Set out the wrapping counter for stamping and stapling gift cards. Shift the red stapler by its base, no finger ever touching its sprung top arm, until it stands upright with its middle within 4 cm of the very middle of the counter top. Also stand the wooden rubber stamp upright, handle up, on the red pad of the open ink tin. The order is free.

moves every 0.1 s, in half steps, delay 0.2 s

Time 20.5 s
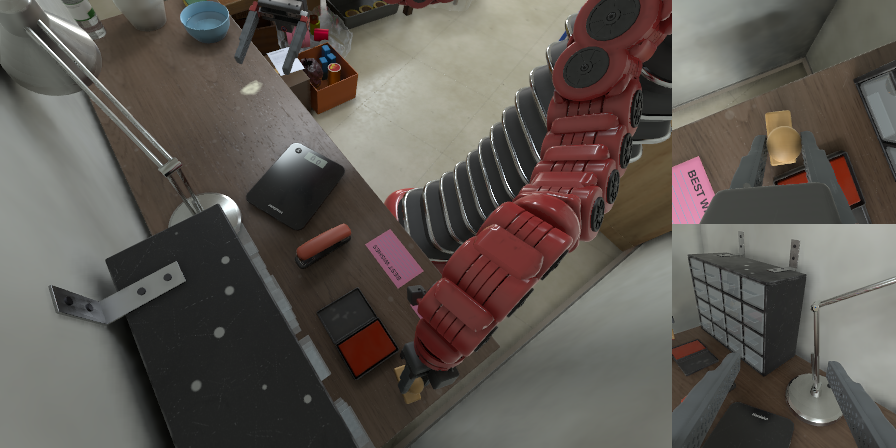C564 R470599379473528408404501528080e536596448 L539654250497595468403490479030e581591303

L482498521500544500500
L482498521500544500500
L482498521502544501500
L482498521502542501500
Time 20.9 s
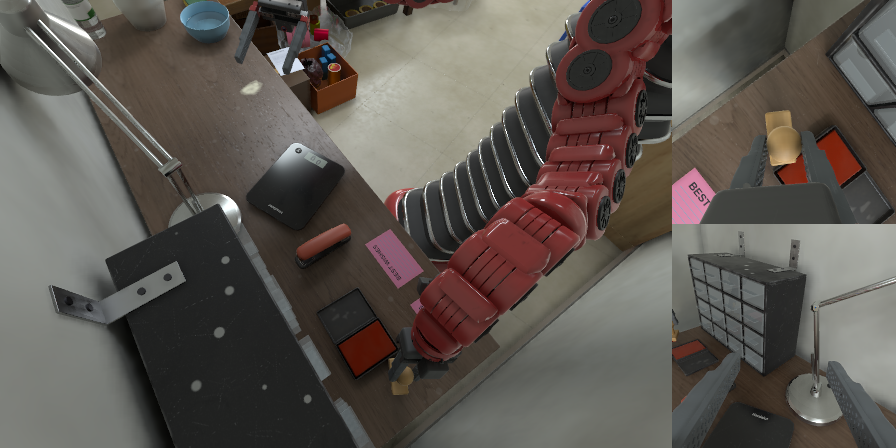C564 R470599379473528408404501528080e536596448 L535654254489595470401490506030e583592304

L482498521499542502500
L480496523499542502500
L480496523499542502500
L482496521500542500500
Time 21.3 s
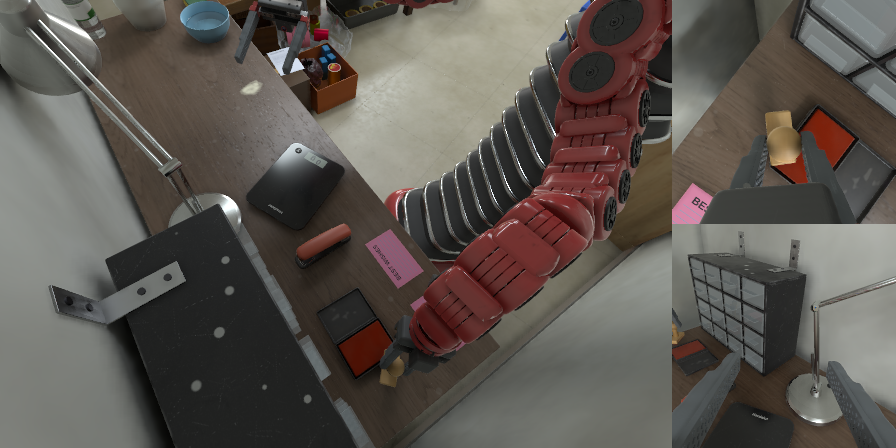C564 R470599379473528408404501528080e536596448 L532654257482595474405490528030e585592303

L482498521500542500500
L482498521500544500500
L483500522500544500500
L483502522500542500500
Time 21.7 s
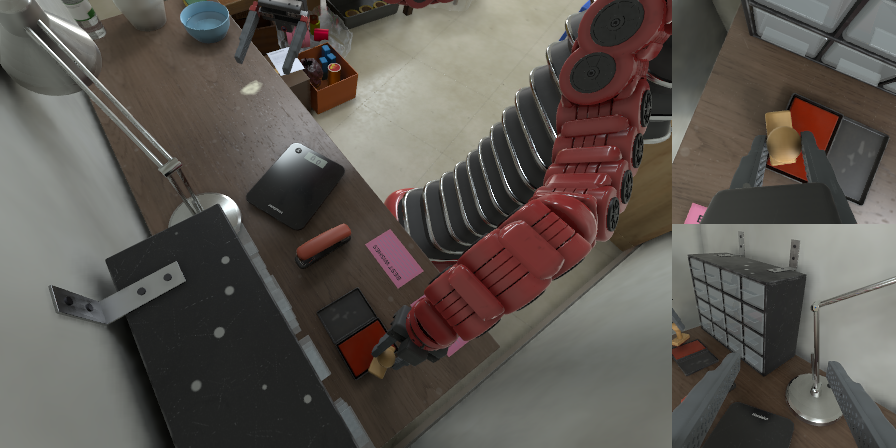C564 R470599379473528408404501528080e536596448 L528654261475595480417490555030e585592303

L483504522500540500500
L484508521500536500500
L486512519500528500500
L491514513500516500500
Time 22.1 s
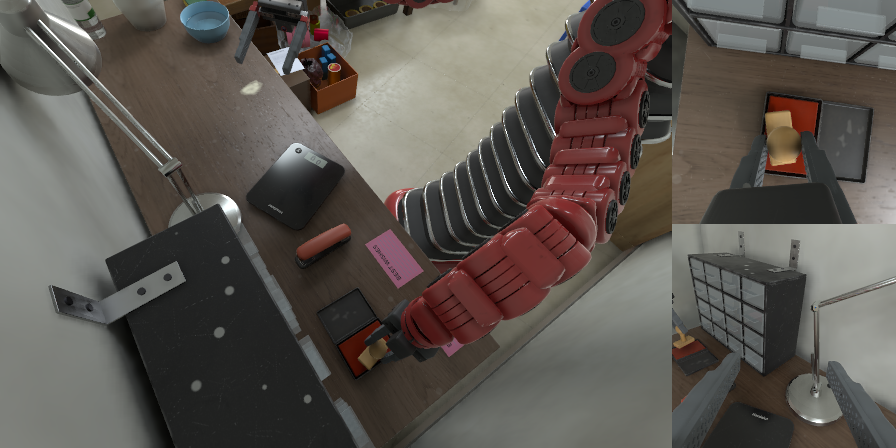C564 R470599379473528408404501528080e536596448 L524655264471595487432490573030e585593302

L496514507
hold
hold
hold
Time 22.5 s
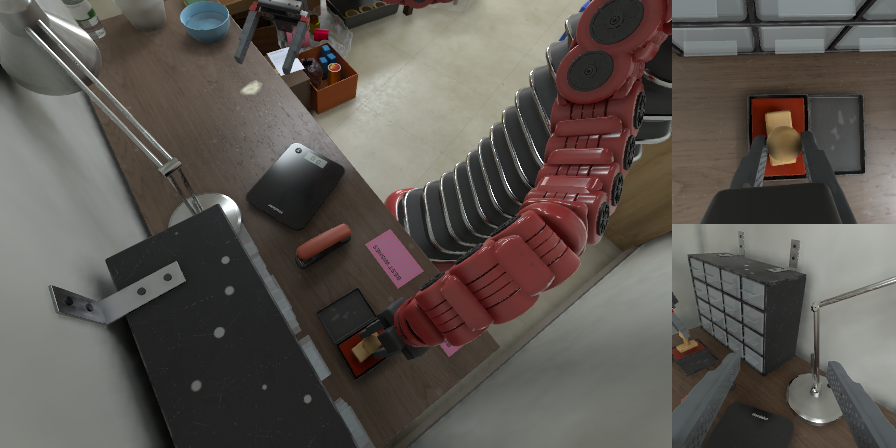C564 R470599379473528408404501528080e536596448 L522658266470595491443490581030e583594303

L502500501500500500534
hold
hold
hold
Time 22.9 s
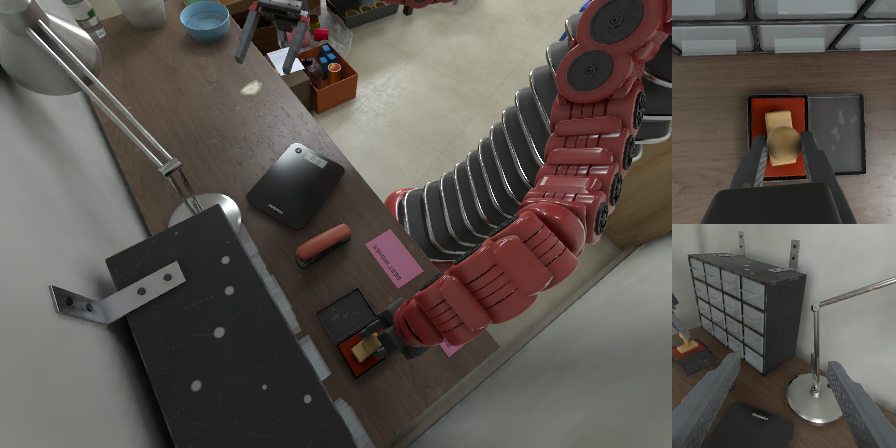C564 R470599379473528408404501528080e536596448 L522659266470595491442490581038e583594303

hold
hold
L506486502
L512468505
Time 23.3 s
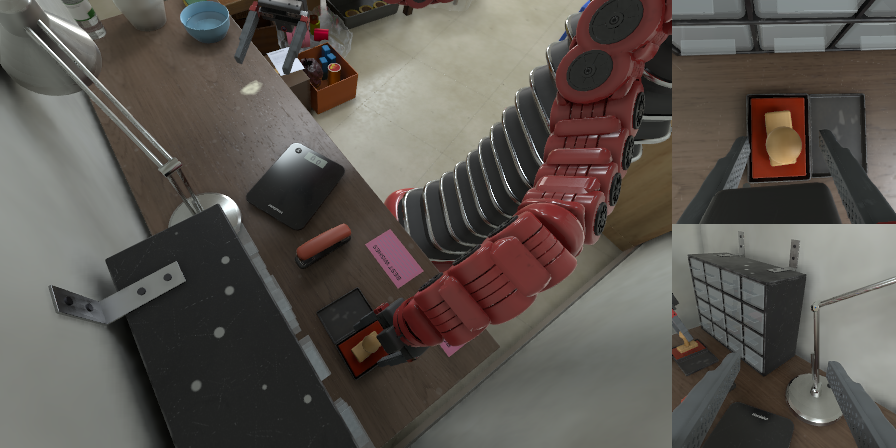C564 R470599379473528408404501528080e536596448 L522659266470595491443490581064e583594303

L519446506
L525428508e530464484
L530424511
L536428513
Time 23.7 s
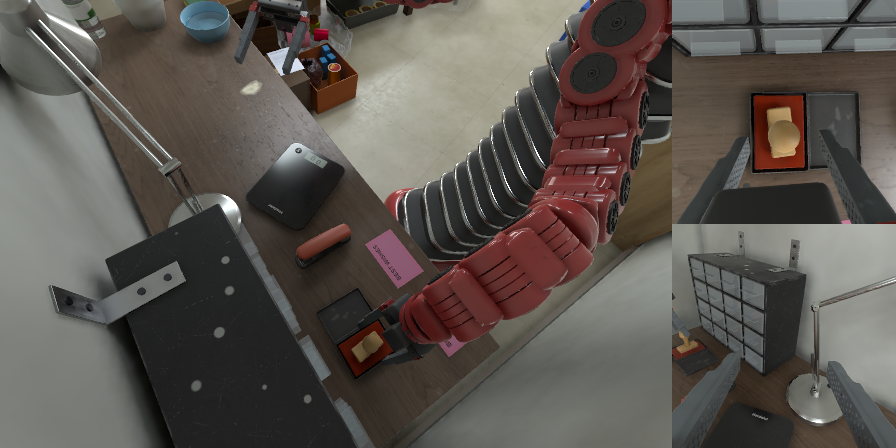C564 R470599379473528408404501528080e536596448 L524653267470595490442490581064e585592302

L548444515
L552464517
L548484515
L530494511
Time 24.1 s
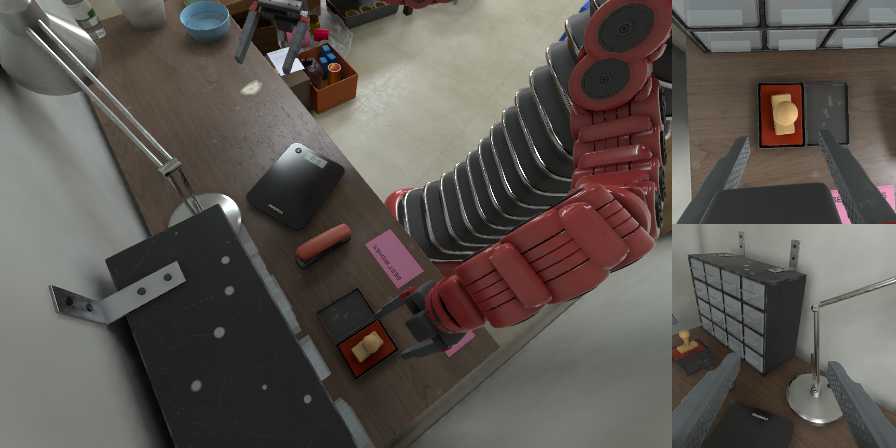C564 R470599379473528408404501528080e536596448 L532640269469595490442490581064e595586300

L512496505
hold
hold
hold
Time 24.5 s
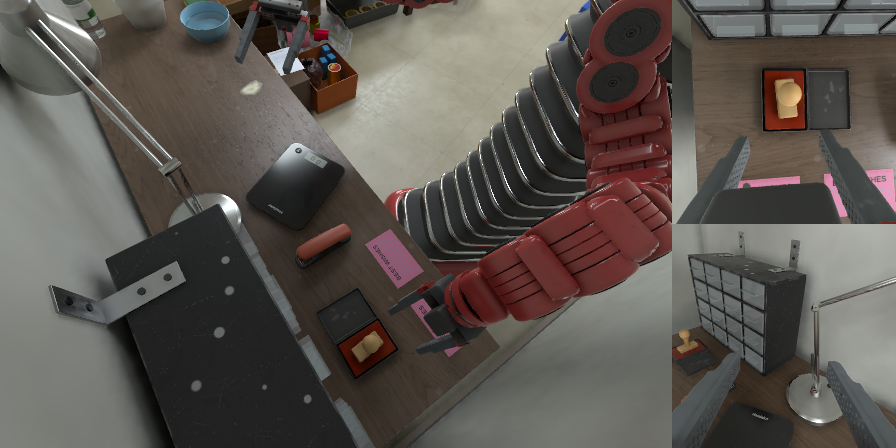C564 R470599379473528408404501528080e536596448 L535640270469595490442490581064e599586300

hold
R503498503
R503504503
R503510503e500512500 L502496501e498506496
R502516501e497518500 Le497510495
R502520501e497524500 Le497514492
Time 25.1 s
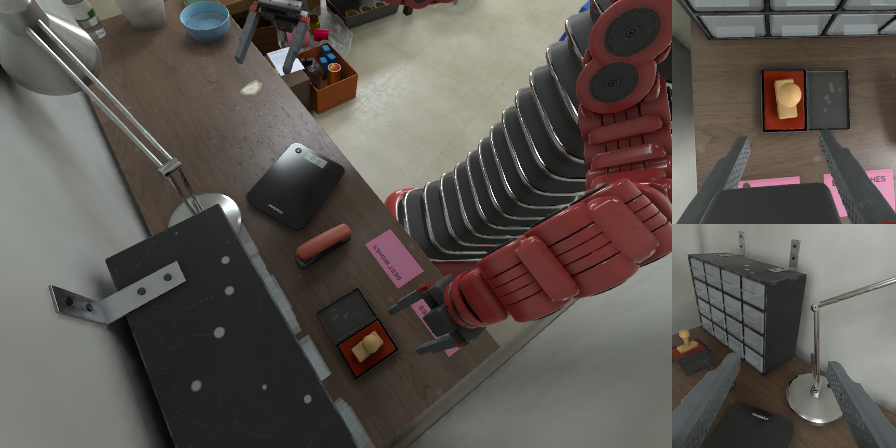C564 R471600379473528408404501528080e536596448 L535640270469595491442490581064e599586300

R502524501e497528500 Le497514492
R503530503e499534502 L503496503e498516490
R503534503e499538502 Le496518489
R502538501e498540499 Le495520488
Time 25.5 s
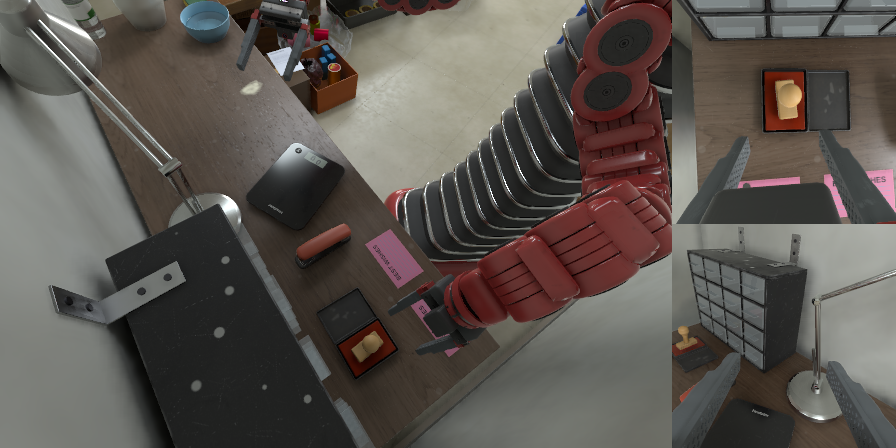C564 R471604379473528408404501528080e536600448 L535640270469595490442490581064e598588299

R502542501e498544499 Le492522485
R502546501e497548500 Le492522485
R503548503e499550502 Le490524484
R503550503e499550502 Le490522484
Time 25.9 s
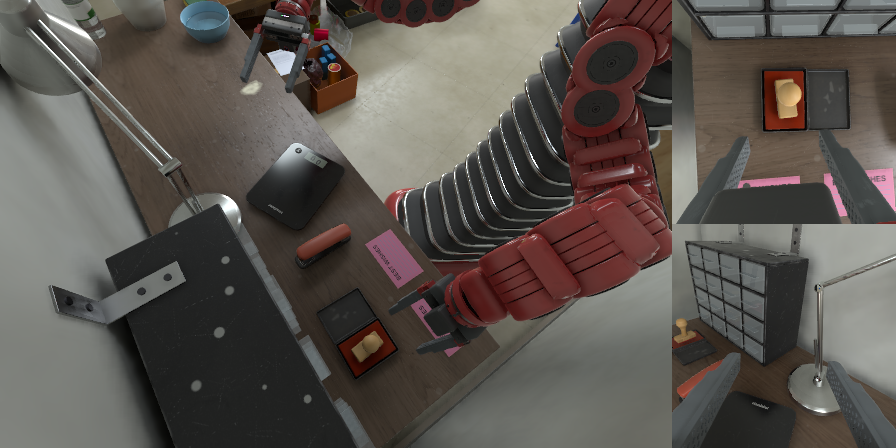C564 R471612379473528408404501528080e536610448 L535640270469595490442490581064e598592296

R503550503e500550500 Le493516483
R502550501e500550500 Le499508483
R502550501e498550499 Le502502483
R502550501e497550500 Le503500484
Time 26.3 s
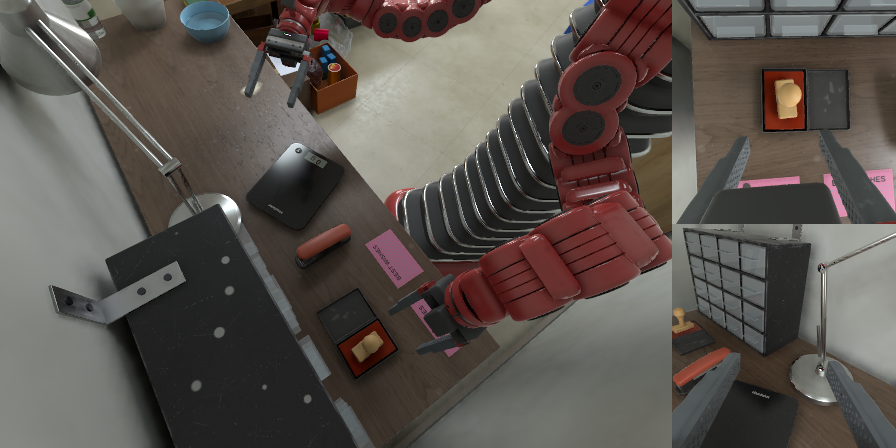C564 R471622379473528408404501528080e536619448 L535640270469595491442489581064e597596293

R502548501e499550502 Le502500486
R503546503e499550502 Le501500487
R503544503e497548500 L502498501e498502490
R502540504e497546500 Le498504493
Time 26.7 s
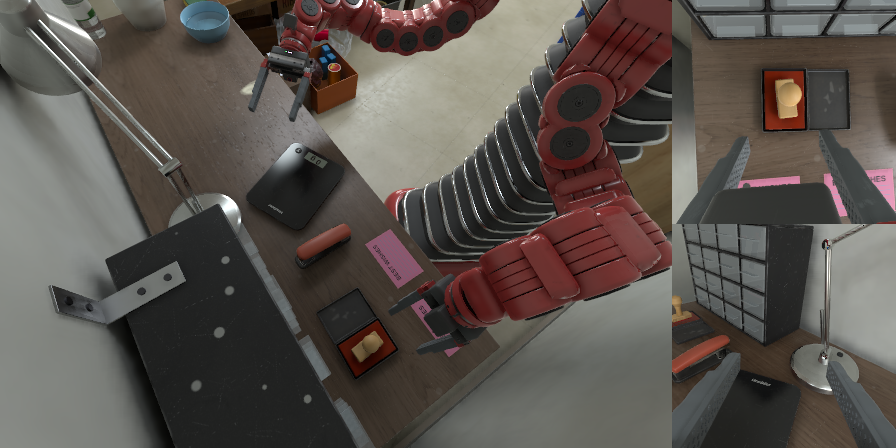C564 R471630378473528408404501528080e536626448 L536640270469595491442490581064e598596291

R502536501e497542500 Le497504495
R502532501e497536500 Le497502497
R502528501e497530500 Le497502497
R502524501e497526500 Le497502500
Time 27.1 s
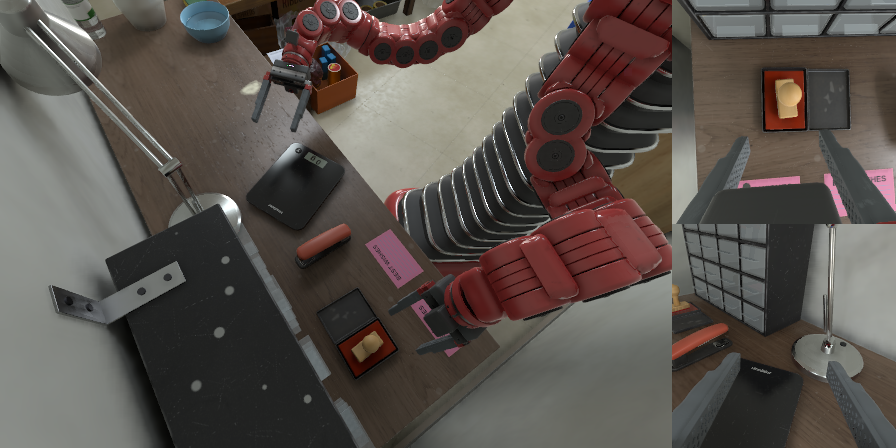C564 R471639379473528408404501528080e536636448 L536640270470595491443490581064e598596290

R503518503e497520500
R502512501e498514499 L502500504
R502506501
R502502501
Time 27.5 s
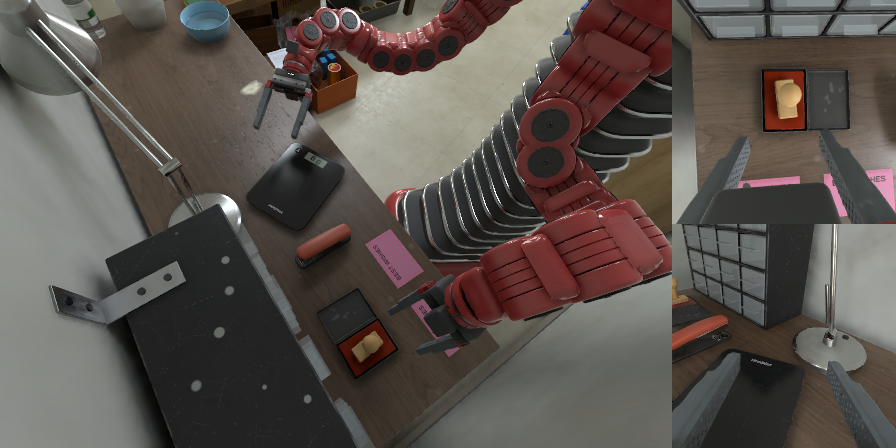C564 R471643379473528408404501528080e536639448 L535640270469595491443489581064e598596289

L502498501
hold
hold
R511502491506490511490
R521504476516478522500
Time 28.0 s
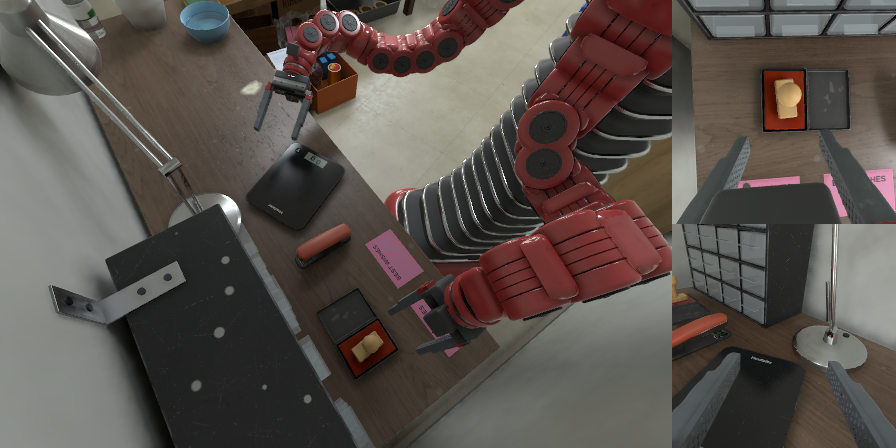C564 R471644379473528408404501528080e536640448 L535640270469595491442489581064e598596289

R532508464522466533500
R535508457526462537500
R538510454530458542500
R539512452531456543500
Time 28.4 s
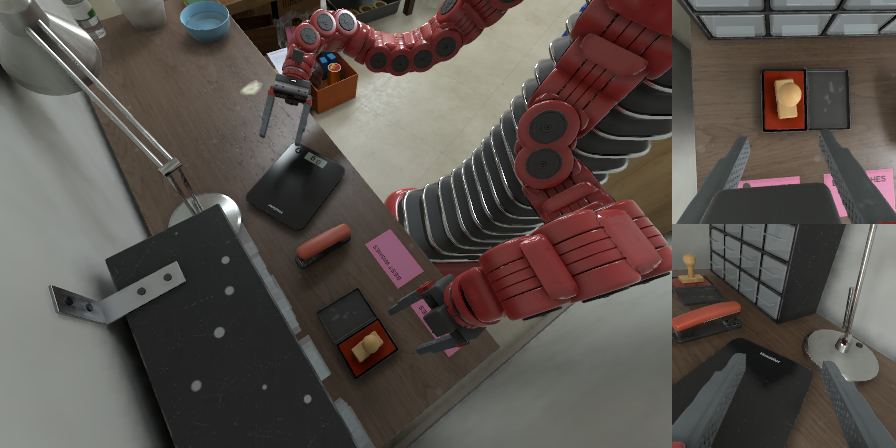C564 R474645374482533407402485514070e533638447 L535640270469595491442489581064e598596289

R542514452533454545500
R541514453533454545500
R537512452531454546500
R537512452533454545500
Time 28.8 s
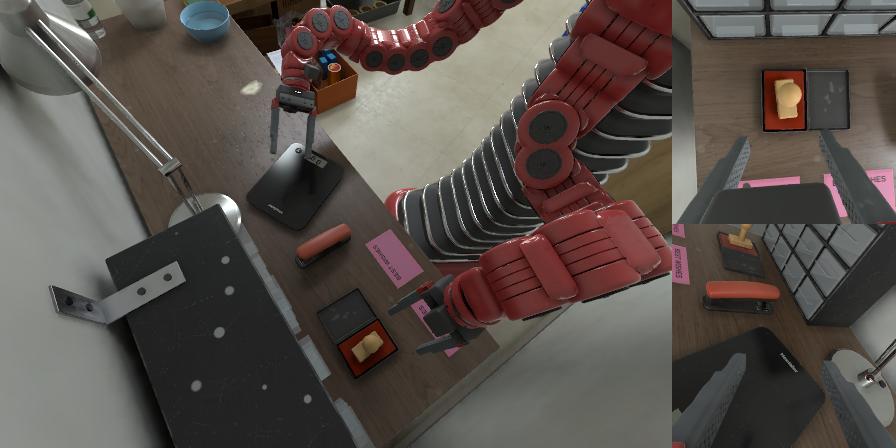C564 R482648364497550414412457478070e528631439 L535640270469595491442489581064e598597289

R538514454533454545500
R538512454533454545500
R534512455533454545500
R534510455533454545500
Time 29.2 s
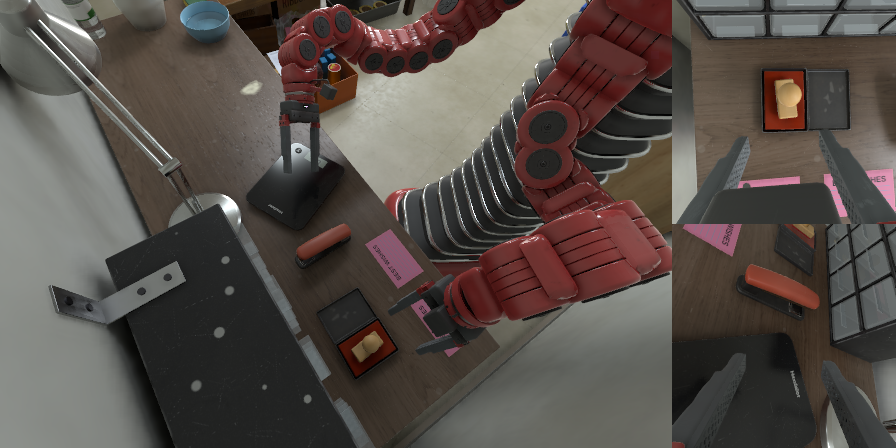C564 R488651355504567425438443446070e526624428 L535640270469595491442489581064e598596289

R534510455531454546500
R533512457531454546500
R533512457533454545500
R531512455533454545500
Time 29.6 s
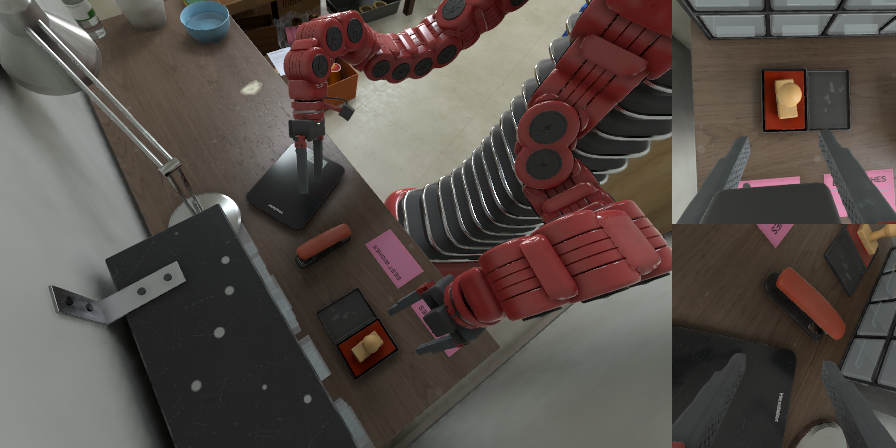C564 R494654347502581441474444422070e528619414 L535640270469595491442489581064e598596289

R530510454533454545500
R530508454531456546500
R530506454531456546500
R528506456531456546500
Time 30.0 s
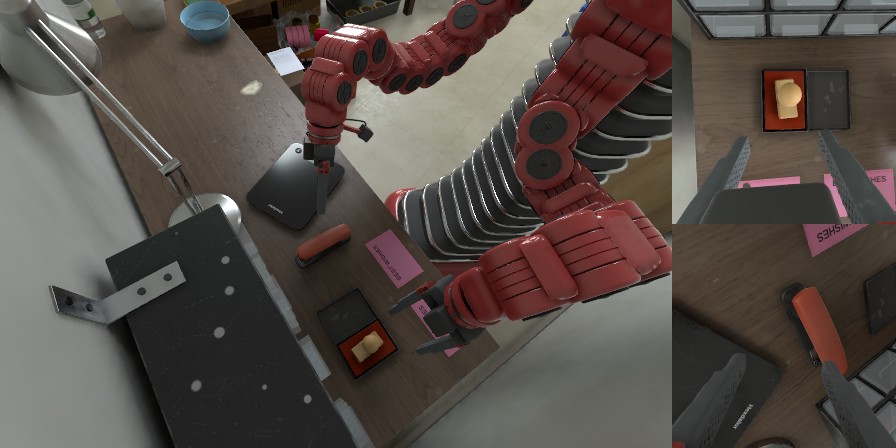C564 R499656338493590458513459410070e535615399 L535640270469595491442489581064e598596289

R526506456531456543500
R523504459528460541500
R522502463525464535500
R521500470520470531500
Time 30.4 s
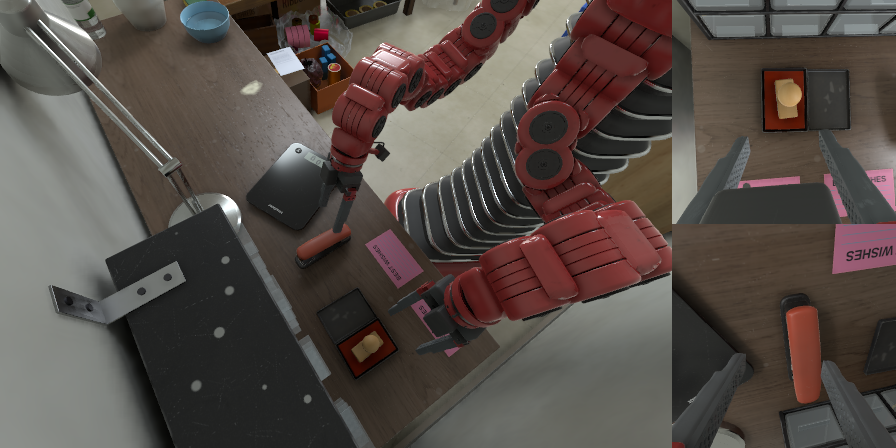C564 R503658331479593470543481412070e543614389 L535640270469595491442489581064e598596289

R513500482514482520500
hold
hold
hold
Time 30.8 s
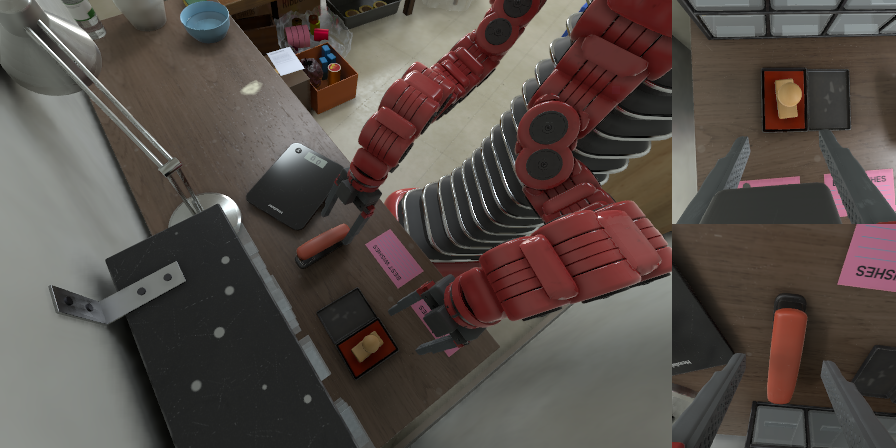C564 R506658326468592477558500419070e552614380 L535640270469595491442489581064e598596289

hold
hold
R503496503
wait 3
R495516496
R488536489499502502500
R482554487500504500500
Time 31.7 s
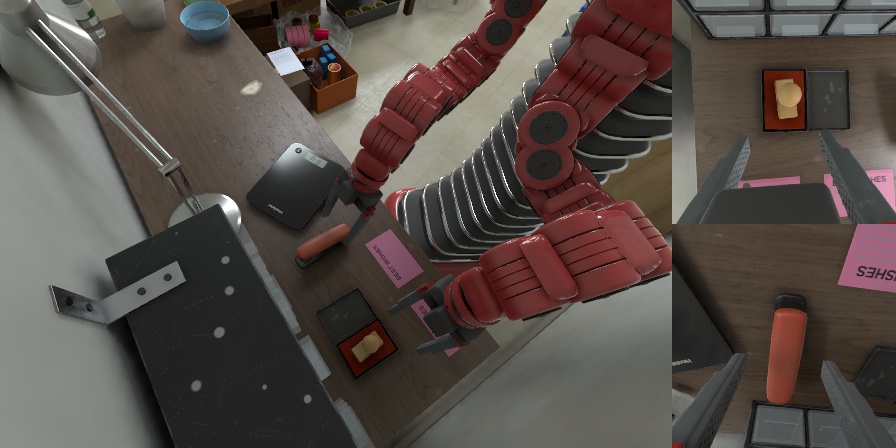C564 R506658326468592477558500419070e553614380 L535640270469595491442489581064e598596289

R482558487500504500500
R482550487
R487546491
R490534494
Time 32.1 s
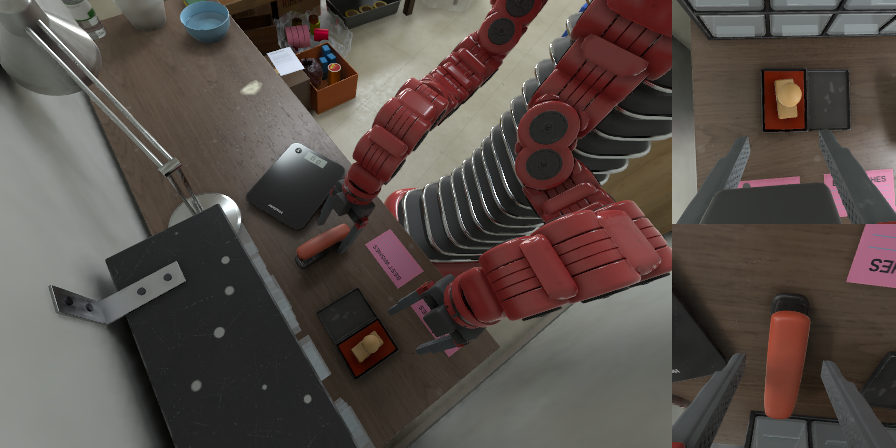C564 R503666323468592478557500418070e553616378 L535640270469595491442489581064e598596289

R494528498
hold
R499504502
hold
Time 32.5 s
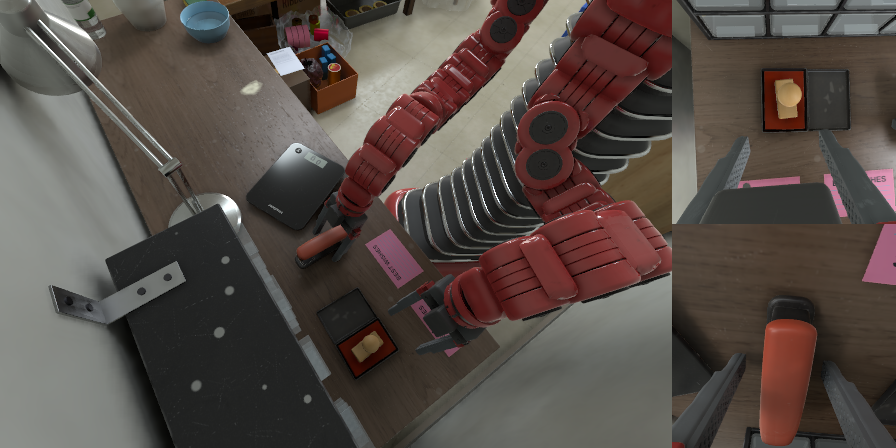C564 R500674321468592478557500418070e553617376 L535640270469595491442489581064e598596289

hold
hold
R502498501500500500463
hold
hold
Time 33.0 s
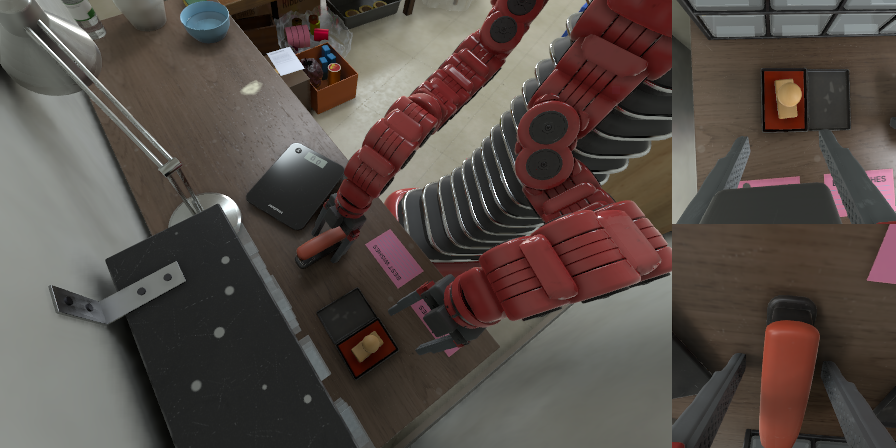C564 R500674321467592478557500418065e553618376 L535640270469595491442489581064e598596289

hold
hold
hold
R502498501500500500495
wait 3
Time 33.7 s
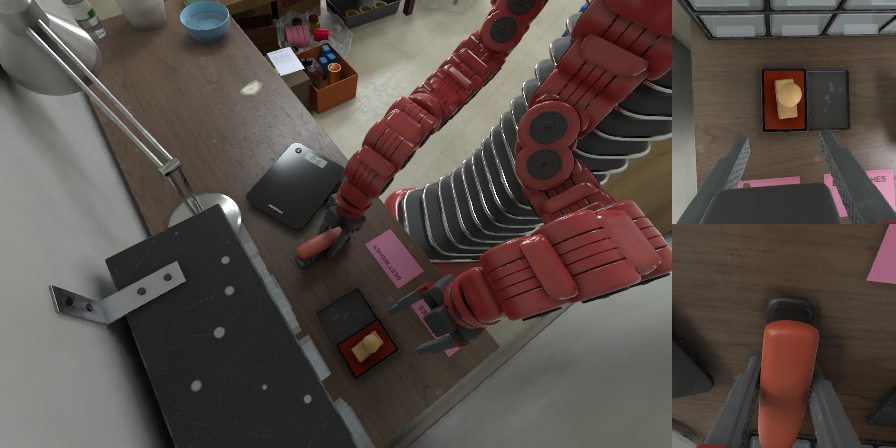C564 R500674321468592478557500418036e553617376 L535640270469595491442489581064e598596289

hold
R502484501
R502470501
R502450501
R502440501
R502440501
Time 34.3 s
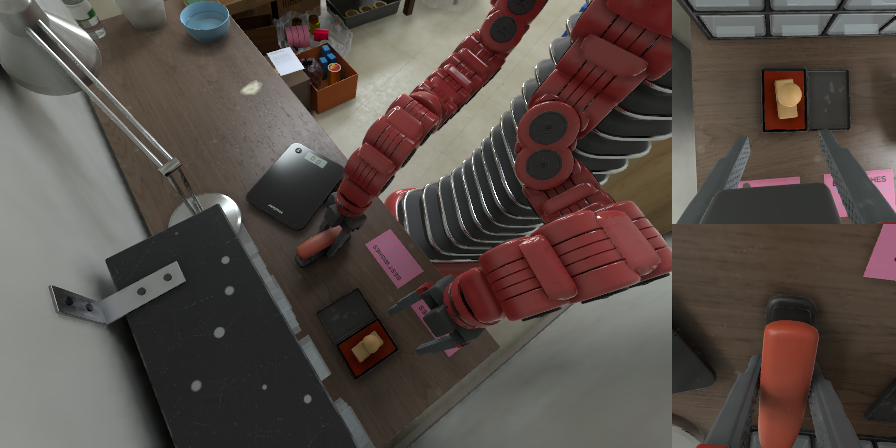C564 R500671321468592478557500418036e553616376 L535640270469595491442489581064e598596289

R502450501
R500470503
hold
R500494503
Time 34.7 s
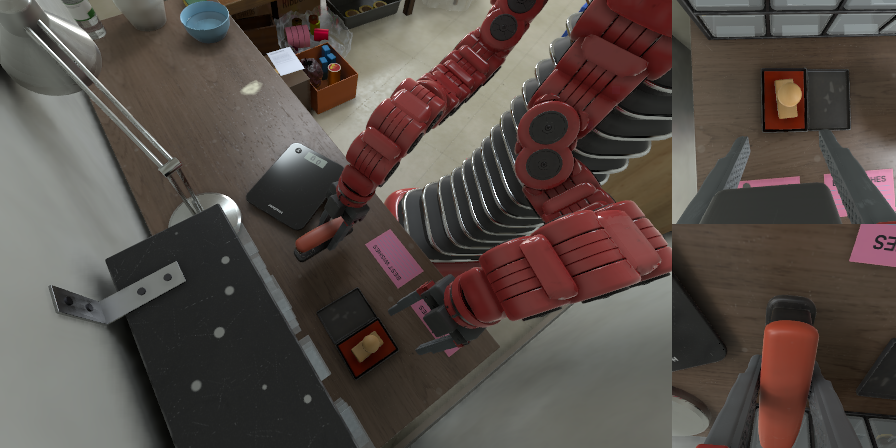C564 R500663321468592478557500418036e552612375 L535640270469595491442489581064e598596289

hold
hold
R492496515499502502500
R481496528499504502500
R465498546500506500500
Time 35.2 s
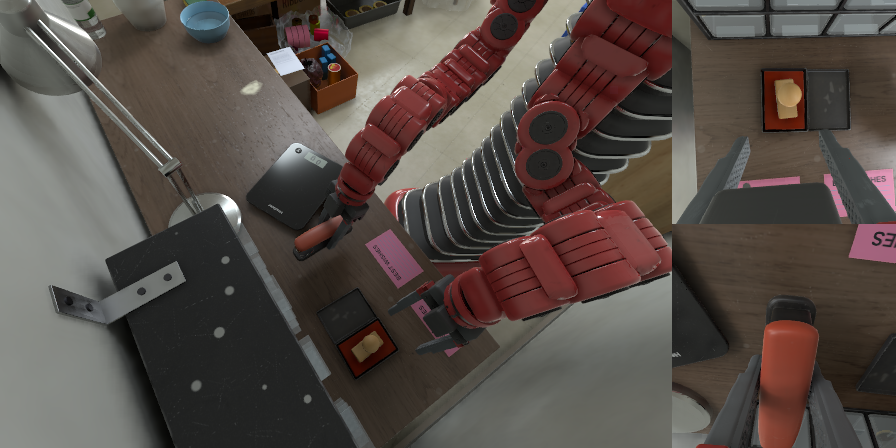C564 R500662321468592478557500418036e552611375 L535640270469595491442489581064e598596289

R453496557500506500500
R441496570500506500500
R432494584500508500500
R422496594500510500500
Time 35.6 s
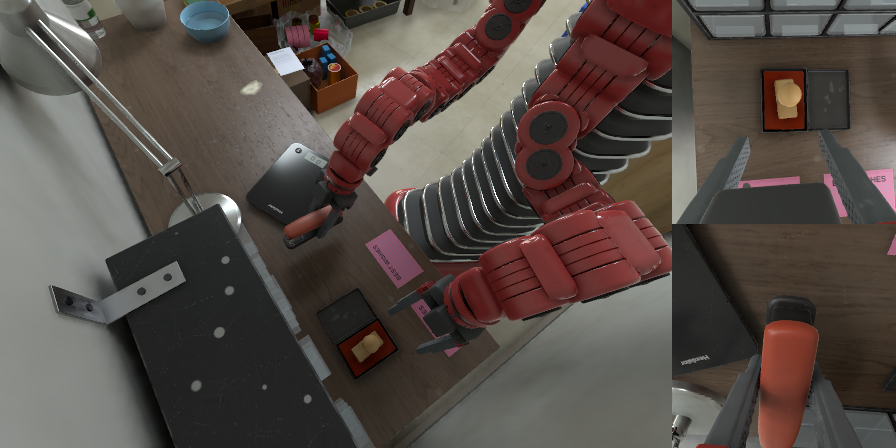C564 R492662331466592479553500416036e546613382 L535640270469595491442489581064e598596289

R418496599500510500500
R416496602500510500500e450486560
R419496602500510500500e456482560
R417494603499510502500
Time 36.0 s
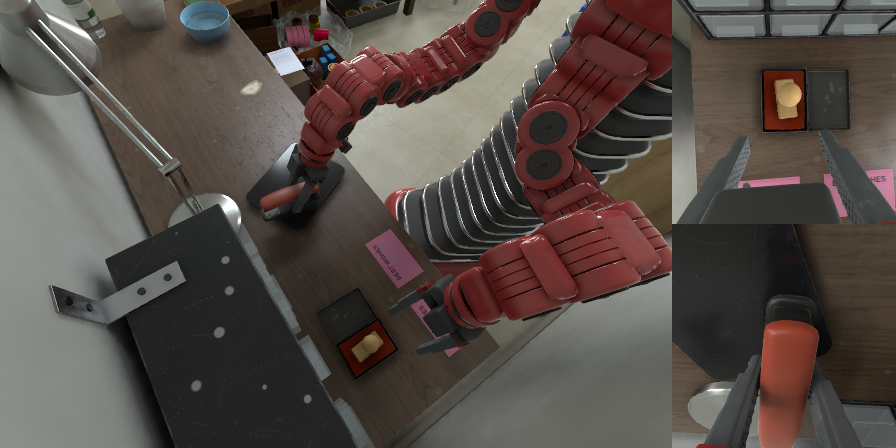C564 R477662348466592481549500413036e537612393 L535640270469595491442489581064e598596289

R419496602500510503500
R416494602500510503500
R420494597500510500500
R425496594500510500500
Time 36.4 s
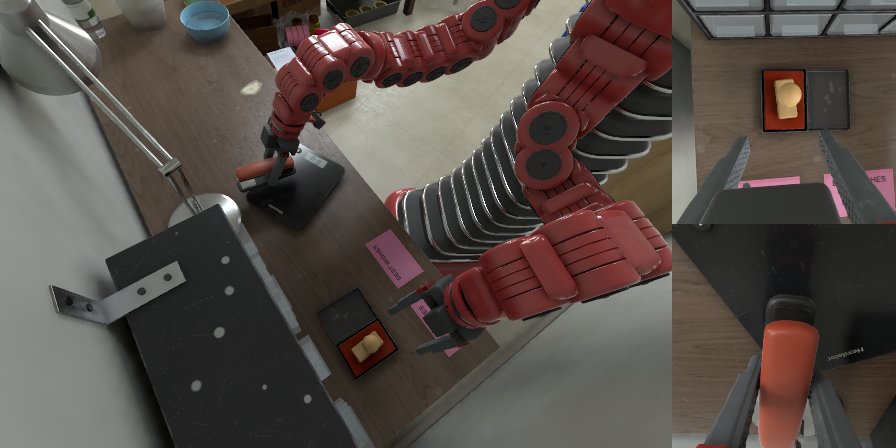C564 R464662364464592483544500410036e531610400 L535640270469595491443489581064e598597289

R429496587499510502500
R438504579500508503500
R446516567502508501500
R461526551502506501500
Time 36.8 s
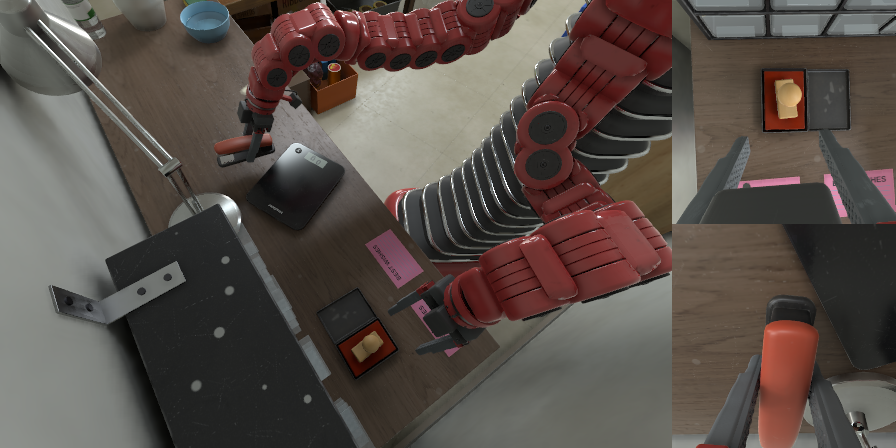C564 R450662380464592484538499408036e523604407 L535640270469595491442489581064e598597289

R474540536502506501500
R486542522
R495538509
R502532504
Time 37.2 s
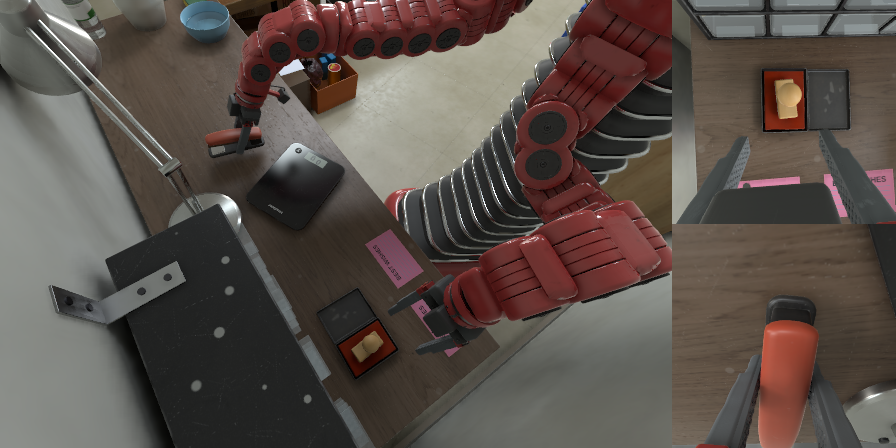C564 R442668389463592486534500406036e517600409 L535640270469595491442489581064e598597289

R503520503
R504512501
hold
hold
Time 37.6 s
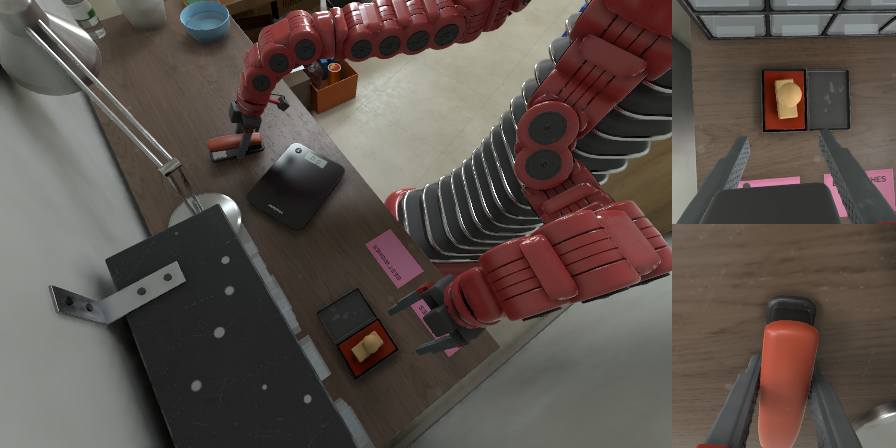C564 R441674390462592487534500406036e515602410 L535640270469595491442489581064e598597289

hold
R504498501500500500528
hold
hold
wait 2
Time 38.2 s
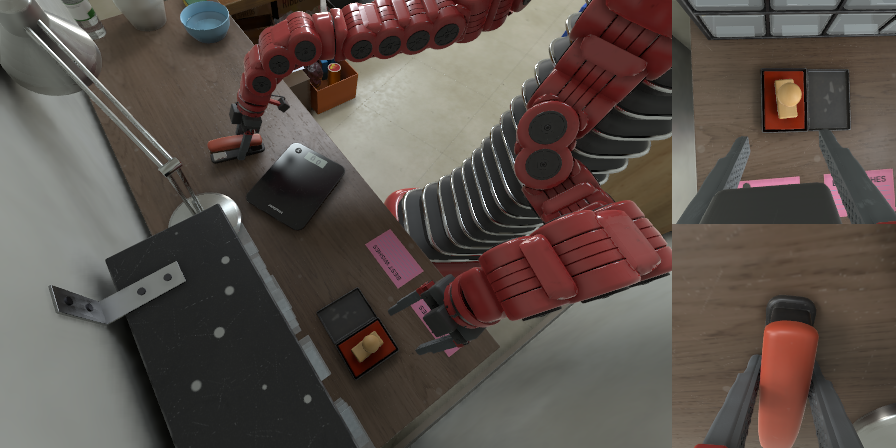C564 R442674390463592487534500406052e515602410 L535640270469595491443489581064e598597289

hold
R507486504
R515464508e514498502
R525438511e525500508
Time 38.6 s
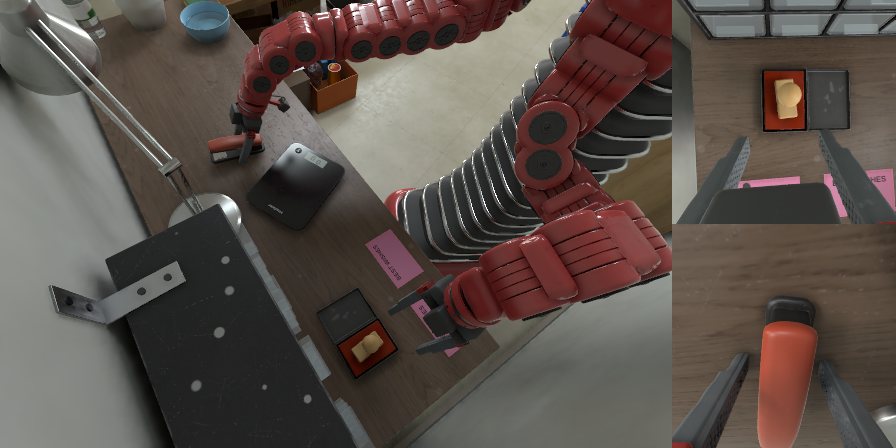C564 R442674390463592487534500406064e516602410 L535640270469595491442489581064e598597289

R535414515e529494515
R542408516498502499500
R548412518
R552428522
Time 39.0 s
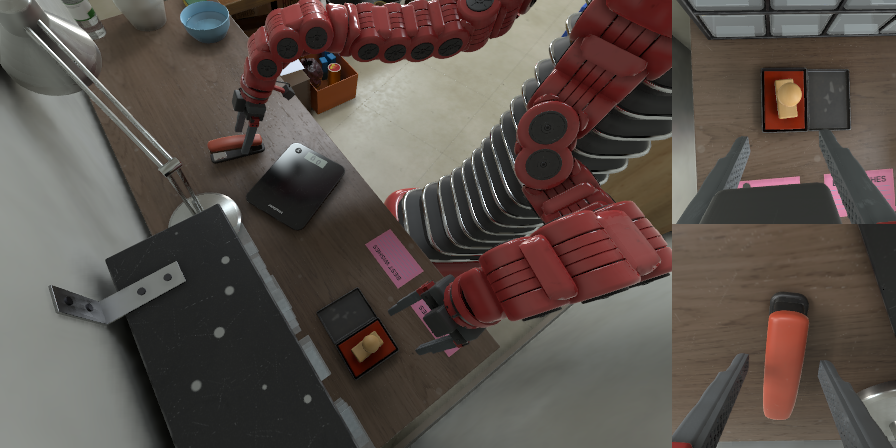C564 R447661391462592487534501406064e522603413 L535640270469595491443489581064e598597289

R558452525e521512564
R552474522e514520563
R534492516
hold
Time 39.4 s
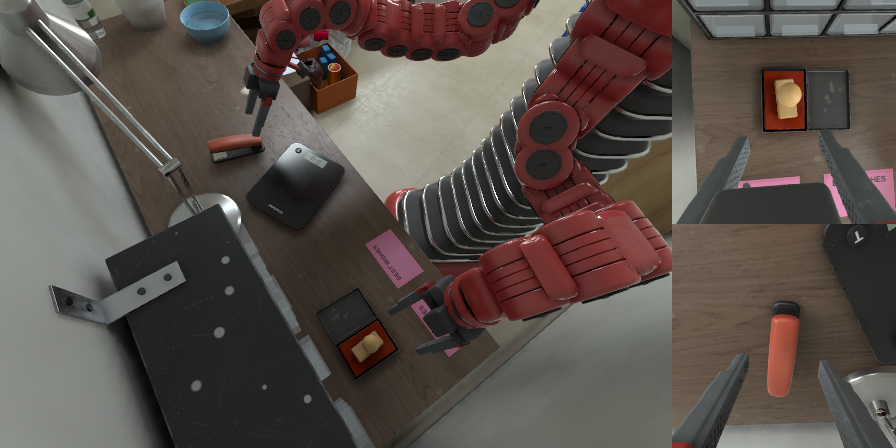C564 R455652394462592487533500406064e525602420 L535640270469595491443489581064e598597289

hold
hold
R503496503
R503496503
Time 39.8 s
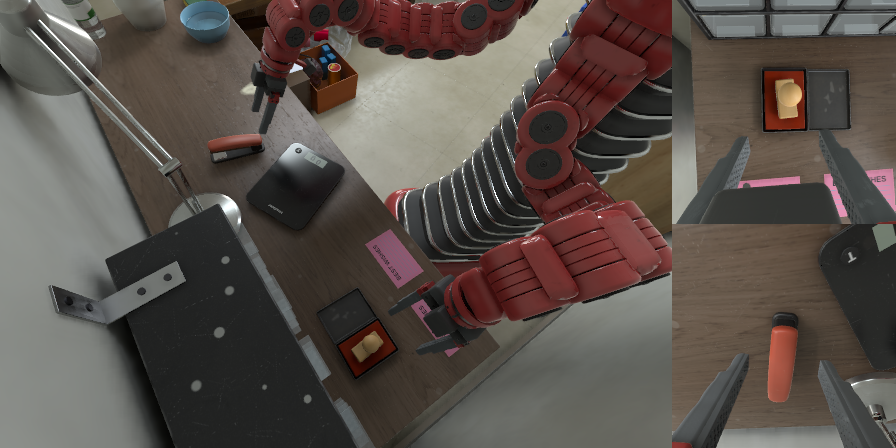C564 R458652395463592487533500406064e526605425 L535640270469595491442489581064e598597289

hold
hold
hold
hold
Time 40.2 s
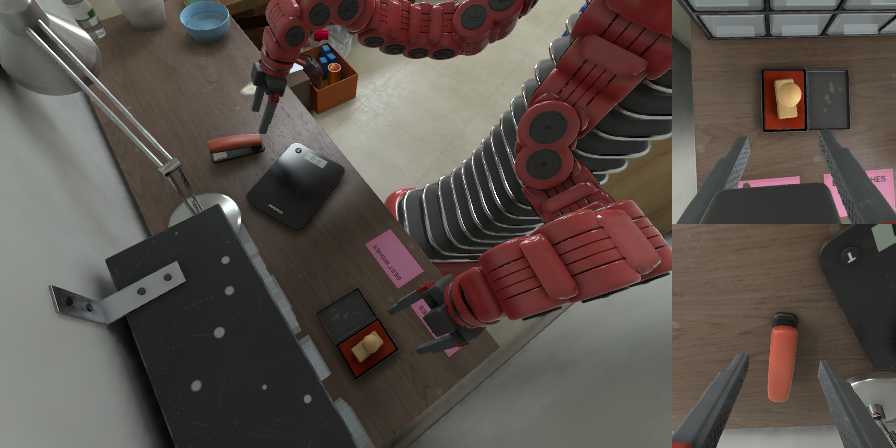C564 R458652395463592487533500406064e526605425 L535640270469595491442489581064e598597289

hold
hold
hold
hold
